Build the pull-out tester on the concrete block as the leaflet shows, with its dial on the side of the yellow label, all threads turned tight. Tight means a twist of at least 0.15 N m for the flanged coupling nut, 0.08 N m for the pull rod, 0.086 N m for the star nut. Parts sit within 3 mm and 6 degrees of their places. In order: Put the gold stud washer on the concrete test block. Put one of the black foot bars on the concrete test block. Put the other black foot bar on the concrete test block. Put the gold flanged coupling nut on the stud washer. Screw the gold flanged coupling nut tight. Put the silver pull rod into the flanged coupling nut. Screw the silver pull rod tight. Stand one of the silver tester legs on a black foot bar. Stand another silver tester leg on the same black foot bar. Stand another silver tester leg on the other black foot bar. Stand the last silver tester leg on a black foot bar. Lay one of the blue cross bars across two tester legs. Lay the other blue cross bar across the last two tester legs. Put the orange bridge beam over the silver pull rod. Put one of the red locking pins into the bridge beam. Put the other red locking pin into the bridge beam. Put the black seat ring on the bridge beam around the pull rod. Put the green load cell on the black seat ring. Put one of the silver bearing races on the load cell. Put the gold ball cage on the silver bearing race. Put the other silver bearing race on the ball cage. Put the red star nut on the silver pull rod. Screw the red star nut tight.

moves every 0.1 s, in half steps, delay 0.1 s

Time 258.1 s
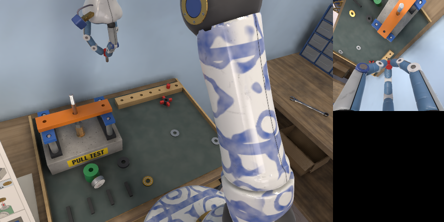C546 R465587380500600501436499577010t500488646i512506646m487506646e519524319

R423506420
R423512420
R424522423
R427534425i484494491m516494491
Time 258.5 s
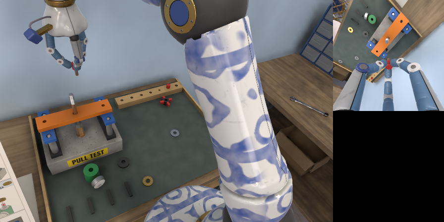C546 R448589363500600500436500577010t500488646i512506646m487506646e513525314

R432548430
R438558435
R452566450
R468566466
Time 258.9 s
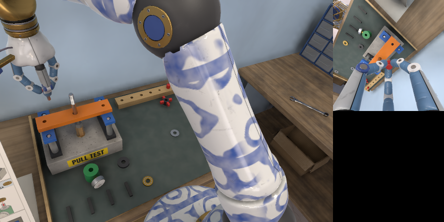C546 R436599351501600500436500577010t500489646i512507646m488507646e507527311

R485556482
R495540493
R498520499
R500506500
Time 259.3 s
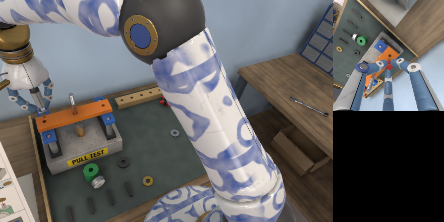C546 R433610347500600500436500577010t500489646i512507646m487507646e503529311

hold
hold
R500500500i483494491m517495491
R500504500501500503500
R499508502500500504500
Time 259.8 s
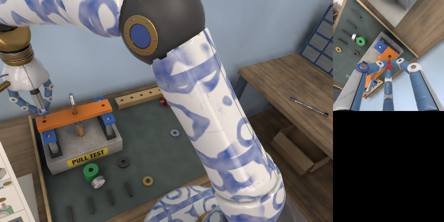C546 R433611347499600500436499577010t500489646i512507646m488507646e504529311

R499510502
R497512501498500503500
R498512499
R501510498
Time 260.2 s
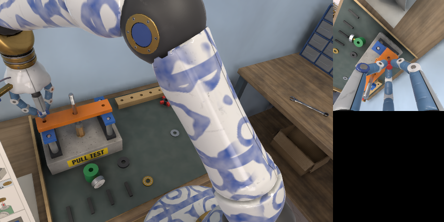C546 R432613348497600499436499577010t500489646i512507646m488507646e504529312

R503512499
R502512501
R502510501
R500510500
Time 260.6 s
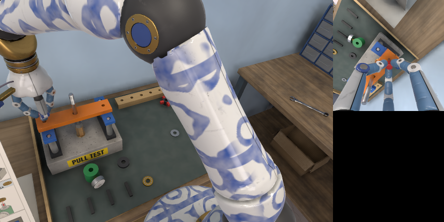C546 R433616348497600499436499577010t500489646i512507646m488507646e504529312

R501510498
R500512500
R502510501
R502510501t500508496
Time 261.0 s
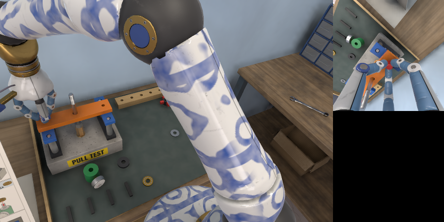C546 R433618348497600499436499577010t500489646i512507646m488507646e503530312

R500510500
R500510500
R500500500
hold
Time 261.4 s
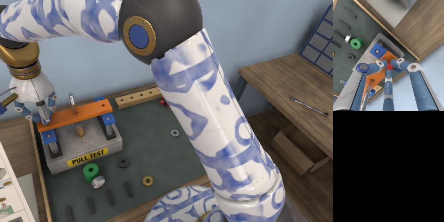C546 R433619347497600499436498577010t500489646i512507646m488507646e503530313

hold
hold
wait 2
R502498501t500506497i486496493m513496494
Rt500502499i495498498m505499498
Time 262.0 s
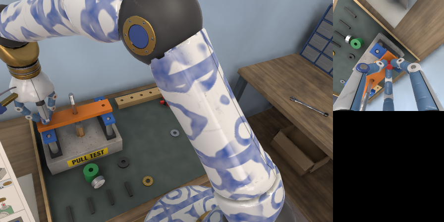C546 R433619348497600499436499577010t500489646i512507646m488507646e503530312

R500498500t500499500i501500500m499500500
R500496500t500499500i501500500m499500500
Rt500498500i501501500m499501500
R500496500t500498500i501501500m499501500
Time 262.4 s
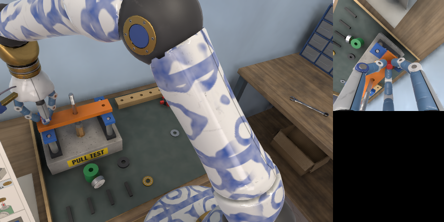C546 R433619348497600499436499577014t500487646i514508647m486508647e503530312

R500494500t500494500i504503500m495503500
R500488500t500493500i505503499
R502472501t500494500i504502500m497502500
R503452502
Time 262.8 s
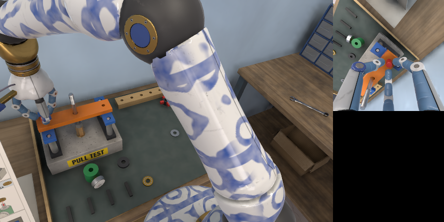C546 R433617348497600499436499577024t500481646i517510646m482511647e503530312

R515430515t500498500
R529418530
R547422547
R559436558
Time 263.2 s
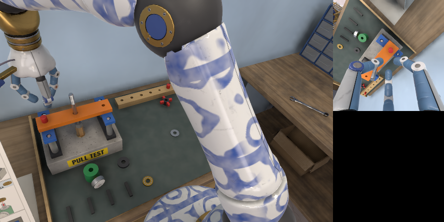C546 R439600353496600499436498577027t500478646i519511647m482511647e509525312

R568452568499500497500
R572464572
R574474573
R575480574501500498500
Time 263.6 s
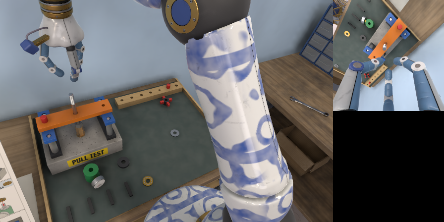C546 R454591368497600499436499577027t500478646i519511647m482511647e516523315

R577488575
R576494577
R574502576
R575506574501500498500
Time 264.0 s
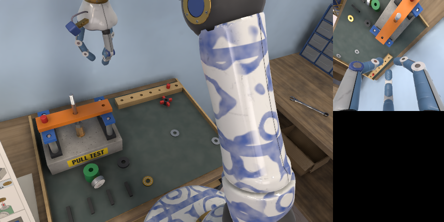C546 R470590385498600499436499577027t500478646i519511647m482511647e521524321

R577512575
R575518574501500498500
R574526573
R574530573
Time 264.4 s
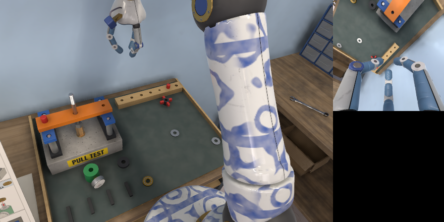C546 R486594401498600499436500577027t500478646i519511647m481511647e525528330

R572536572
R571544570501500498500
R566552567
R563558563
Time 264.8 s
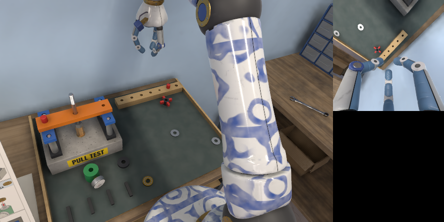C546 R499601414499600499436500577027t500478646i519511647m481511647e528534337

R559566558
R555574554
R547582547
R542588540
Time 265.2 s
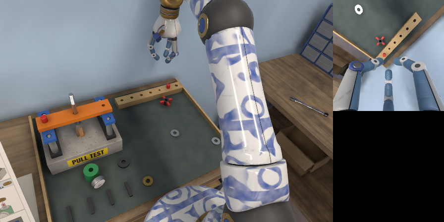C546 R511616426499600499436500577027t500478646i519511647m481511647e532544348

R533592532
R524592523
R513580514
R506564506
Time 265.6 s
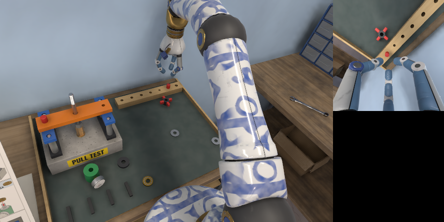C546 R518637433499600499436500577027t500478646i519511647m481511647e535557356

R503546502
R502530501
R500516500
R498504499501500498500
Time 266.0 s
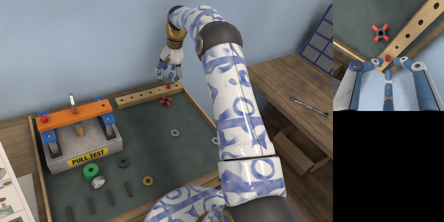C546 R518645433500600500436500577027t500478646i519511647m481511647e535560357

hold
hold
R503520499
R505538498502502501500
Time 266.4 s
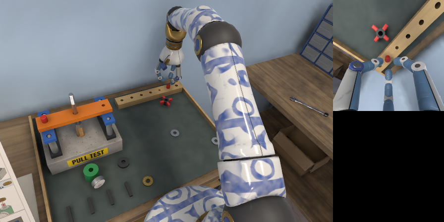C546 R518645433500600500436500577027t500478646i519511647m481511647e534560357

R504540500
R502528501
R500514500
R500504500
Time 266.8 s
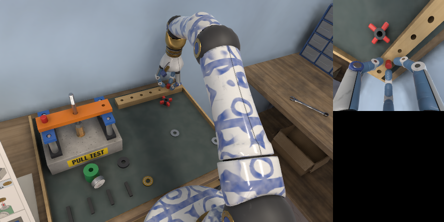C546 R519653433500600501437500577027t500478646i519511647m481511647e534562358

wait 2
Rt500504501i495497500m505497500
hold
Rt500505500i495497500m505497500
Rt500506500i495497500m505497500
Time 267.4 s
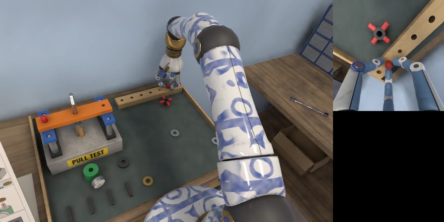C546 R519653433500600501437499577019t500481647i515509647m485509647e534562358

Rt500506500i495497500m505497500
Rt500506500i495497500m505497500
Rt500503498i495497497m505497497
Rt500507495i489494493m510494493
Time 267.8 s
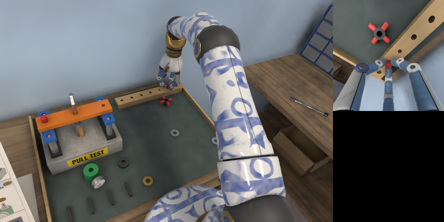C546 R519652433500600501437499577012t500486648i512507648m488507648e534562358

Rt500512493i484491489m515491489
Rm516491490
Rm515492491
hold
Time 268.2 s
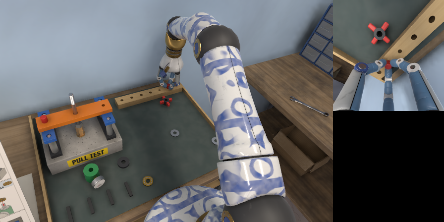C546 R519653433500600501437499577010t500486646i511506646m489506646e534562358

hold
R500474500
R499446497
R489422487
R478408474
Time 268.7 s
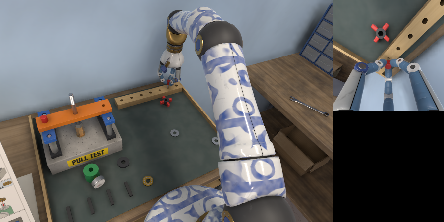C546 R518643432500600501437499577010t500486646i511506646m489506646e534557355

R466406458497500501500
R458416444
R448426432498500499500
R444434428
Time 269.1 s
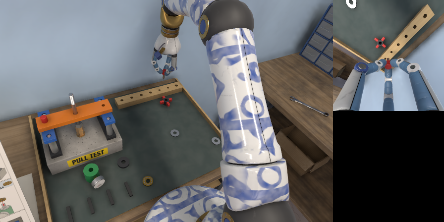C546 R509625421500600501437499577010t500486646i511506646m489506646e532541345

R440444423
R437454419
R435460416
R433464415
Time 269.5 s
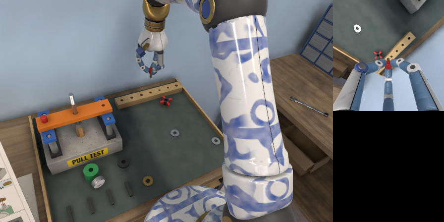C546 R498616406500600501437499577010t500486646i511506646m489506646e529532335

R431470414
R431476414
R431482414
R431486414
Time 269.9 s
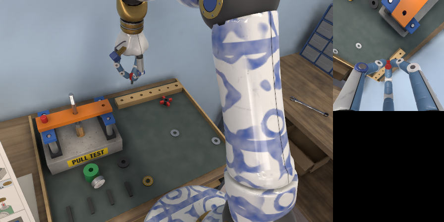C546 R482609386500600501437499577010t500486646i511506646m489506646e525523321

R437492419
R444498428
R456506443
R470508460
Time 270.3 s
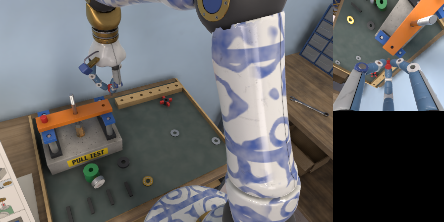C546 R471609371500600500437499577010t500486646i511506646m489506646e523520315

R484506480
hold
R500500500
hold
R500500500498500499500
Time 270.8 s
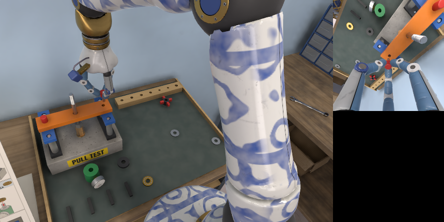C546 R468610368500600500437500577010t500486646i511506646m489506646e522520313

R500504500
R497508501
R497510501
R497510501
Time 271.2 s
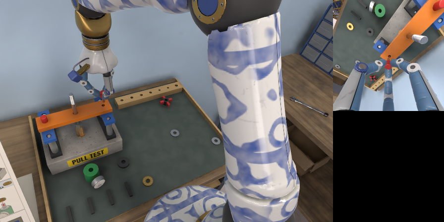C546 R468611368500600499437501578010t500486646i511506646m489506646e521521314

R497512501
R497512501
R500512500
R501510498
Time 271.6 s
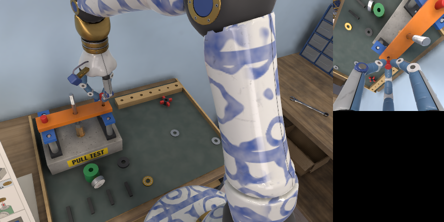C546 R467613368500600499437501578010t500486646i511506646m489506646e520521315

R501510498
R500510500
R503510499
R504510497
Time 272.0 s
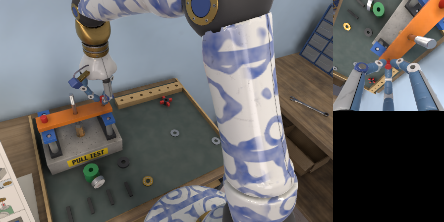C546 R467615368500600499437501577010t500486646i511506646m489506646e520522315

R502510497
R501512498
R500512500
R500510500
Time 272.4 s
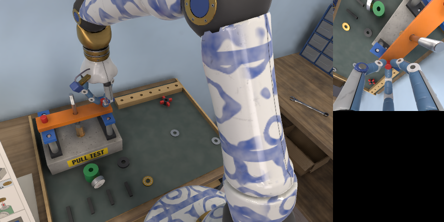C546 R467618367500600499437501577010t500486646i511506646m489506646e520522316

R500510500
R500510500t500512494i486491491m514492492
R500500500
hold
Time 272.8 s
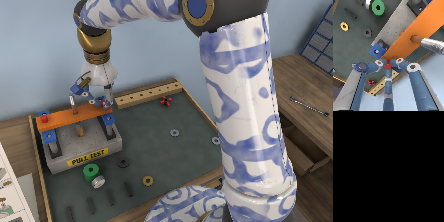C546 R467620367500600499437500578010t500486646i511506646m489506646e519522316

R500500500
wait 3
Ri486492492m514493492
Rt500506498i493496497m507496497
R500498500t500499500i500499500m500499500
Ri501500500m499500500
R500498500t500499499i501501499m499501499
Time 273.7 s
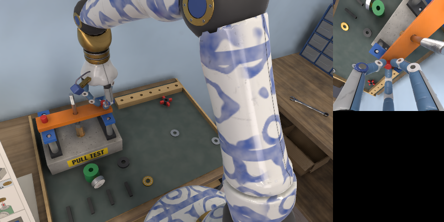C546 R467619367500600499437501578013t500484647i513507647m487507647e520522316

R500496500t500498499i501501499m498501499
Rt500497500i503502500m497502500
R500494500t500496500i503502500m497502500
R500490500t500498500i503502500m497502500
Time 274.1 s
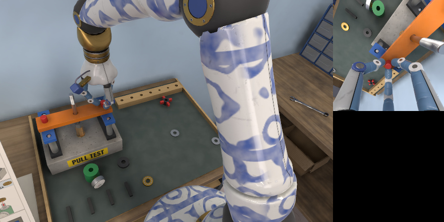C546 R467619367500600499437501578020t500481646i515509646m485509646e520522316

R503476499t500499500m498501500
R507466492
R520474468
R537490443
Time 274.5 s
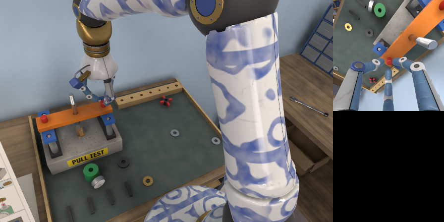C546 R469613364500600499437500577023t500480646i517510646m483510646e523519312

R543514430500500500500
R543536432
R538554441500500500500
R532564451
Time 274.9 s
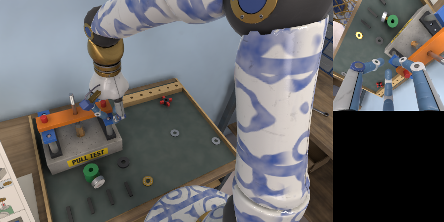C546 R478620351499600500437499578023t500480646i517510646m483510646e529514304

R523566463
R515560477
R510548487
R507534492
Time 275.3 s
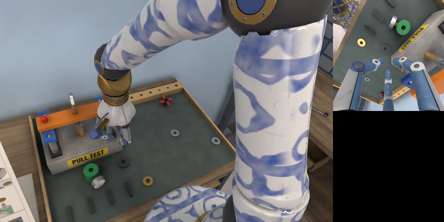C546 R482633345500600500437500578023t500480646i517510646m483510646e527515305

R502518497
hold
hold
hold
Rt500496501i503502501m497502501
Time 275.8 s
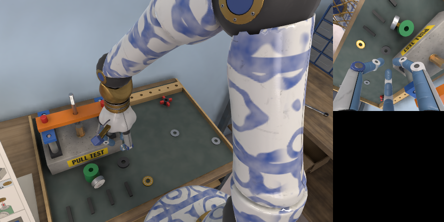C546 R482635345500600500437500578023t500480646i517510646m483510646e526516306

Rt500482505i516509505m484509505
Rt500461505i535520505m465520505
Rt500450500i546526500m455526500
Rt500458495i539522495m462522495
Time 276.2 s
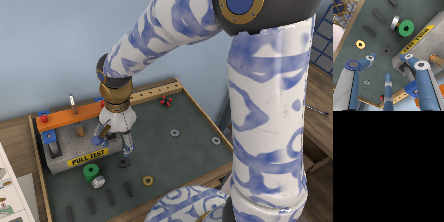C546 R482635345500600500437500578096t500443652i548528652m452528652e526516306

Rt500477495
Rt500488497
Rt500495499
hold
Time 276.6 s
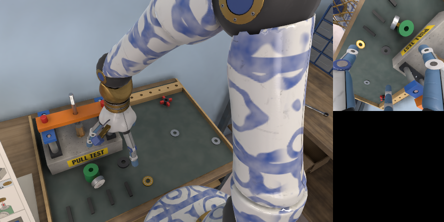C546 R482635345500600500437500578142t500418647i571540647m430540647e526516306

Rm499501500
R503502499t500510500i495498500m505497500
R504504497t500513500i490495500m510494500
R505508498t500512500i490494500m510494500
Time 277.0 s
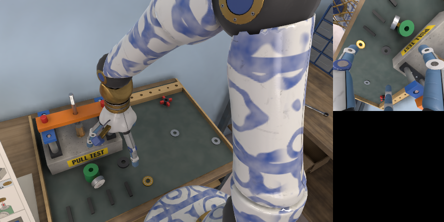C546 R482636344500600500437500578139t500423647i568539647m433539647e526516306

R504510500t500508500i491494500m509495500
R503514499t500506500i490494500m510495500
R504518497t500505500i490495500m510494500
R505522498t500505500i490495500m510494500
